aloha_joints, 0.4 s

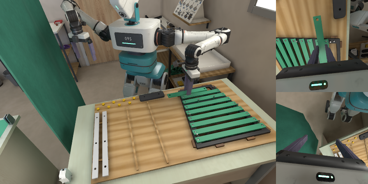R joints -11 130 39 124 -45 85 -130, 311 -250 266, 0 0 -100, 0 100 0, 128. L joints 89 106 -84 133 -86 94 -28, 259 424 101, 1 0 -100, -83 -56 0, 27. Torso joints 260. Base. Camera 1015 508 724, -67 -38 -64, -41 91 -10
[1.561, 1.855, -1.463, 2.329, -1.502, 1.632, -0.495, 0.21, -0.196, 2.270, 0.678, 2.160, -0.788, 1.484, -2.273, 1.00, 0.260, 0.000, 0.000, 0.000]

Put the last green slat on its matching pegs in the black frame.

[1.598, 2.239, -1.495, 2.419, -1.507, 1.647, -0.789, 0.00, -0.199, 2.269, 0.675, 2.166, -0.793, 1.476, -2.270, 1.00, 0.263, 0.000, 0.000, 0.000]
